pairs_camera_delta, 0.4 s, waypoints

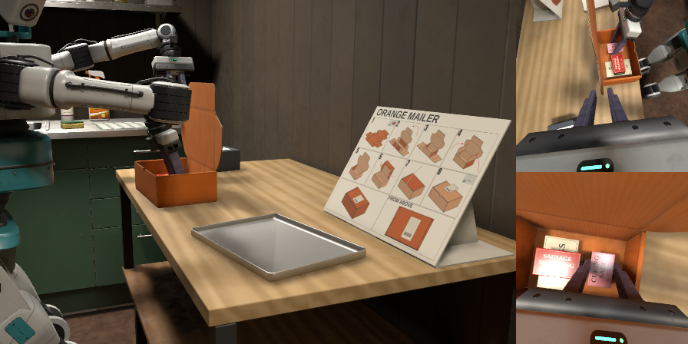R -214 39 1434, 28 91 31, 44 17 -88, 54. L -252 -214 1662, 20 95 -25, -90 7 -43, 27. Base. Camera 1169, 0 -98 -19

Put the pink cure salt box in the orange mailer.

R: position x=+0 y=+20 z=+2 rotation rx=+0.2 ry=+0.0 rz=+0.0 grip=-9 | L: position x=+0 y=+0 z=+0 | base forward=+0 left=+0 turn_left=+0.0
